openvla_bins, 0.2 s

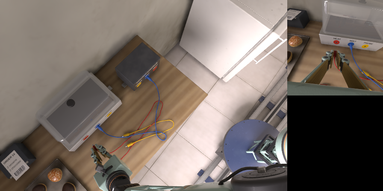R -222 260 997, -50 -27 82, 68 -70 19, 12. Camera 1085, 0 -26 -97

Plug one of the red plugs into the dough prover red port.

122 122 129 128 128 128 0
